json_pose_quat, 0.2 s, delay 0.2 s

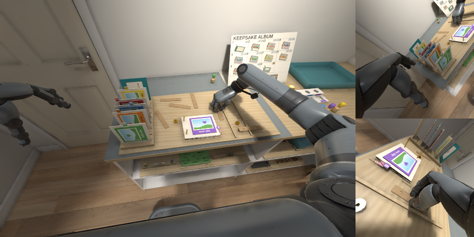R 579 -303 29, 0 0 -100, 4 100 0, 7, tips 17 34 124, 24 56 125, 6 59 125, -13 40 64. L 372 295 307, 0 1 -100, -94 34 0, 96, tips 17 13 122, 29 -106 123, 6 -107 125, -18 -107 121. Base. Head -8 52. Camera 124 -10 573, 61 -9 -79, -14 -99 0
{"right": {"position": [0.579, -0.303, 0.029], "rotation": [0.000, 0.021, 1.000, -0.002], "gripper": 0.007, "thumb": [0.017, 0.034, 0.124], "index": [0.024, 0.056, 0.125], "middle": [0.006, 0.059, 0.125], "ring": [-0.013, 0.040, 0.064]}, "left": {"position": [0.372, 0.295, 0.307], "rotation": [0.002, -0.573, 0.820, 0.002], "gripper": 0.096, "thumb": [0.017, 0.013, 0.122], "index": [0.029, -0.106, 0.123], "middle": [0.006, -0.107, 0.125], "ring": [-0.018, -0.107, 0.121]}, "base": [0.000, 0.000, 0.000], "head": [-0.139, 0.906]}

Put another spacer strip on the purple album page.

{"right": {"position": [0.579, -0.304, 0.033], "rotation": [-0.001, 0.021, 1.000, -0.002], "gripper": 0.000, "thumb": [0.018, 0.044, 0.121], "index": [0.023, 0.051, 0.123], "middle": [0.006, 0.053, 0.122], "ring": [-0.013, 0.041, 0.060]}, "left": {"position": [0.372, 0.294, 0.307]}}
